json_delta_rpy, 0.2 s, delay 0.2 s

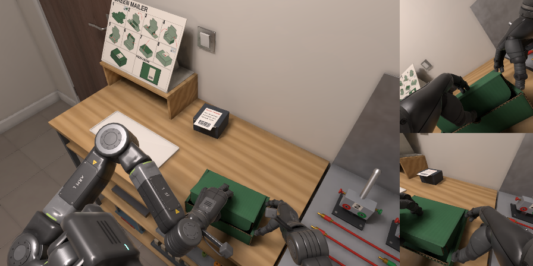R 566 -157 897, -9 50 -86, 99 15 -2, 87, tips 18 -4 125, 26 99 125, 7 97 125, -10 41 65, -22 39 58. L 508 -38 924, 47 5 -88, -87 -15 -47, 50, tips 16 -14 124, 24 -79 126, 7 -80 125, -10 -40 66, -21 -39 59. Base. Camera 142 -248 1686, 53 44 -73, 63 -77 0

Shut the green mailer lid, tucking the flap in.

{"right": {"position": {"x": 2.7, "y": -2.1, "z": 6.5}, "rotation": {"roll": 0.6, "pitch": -0.4, "yaw": 0.0}, "grip": 0.77, "thumb": {"thumb_x": 0.2, "thumb_y": 4.0, "thumb_z": 1.1}, "index": {"index_x": 0.0, "index_y": -2.0, "index_z": 0.9}, "middle": {"middle_x": 0.1, "middle_y": -3.5, "middle_z": 0.0}, "ring": {"ring_x": 0.0, "ring_y": 0.0, "ring_z": -3.2}, "little": {"little_x": 0.8, "little_y": 1.0, "little_z": -3.0}}, "left": {"position": {"x": -5.5, "y": -1.2, "z": -3.9}, "rotation": {"roll": -1.3, "pitch": 6.4, "yaw": 0.1}, "grip": 0.48, "middle": {"middle_x": -1.7, "middle_y": -0.1, "middle_z": -0.2}}}
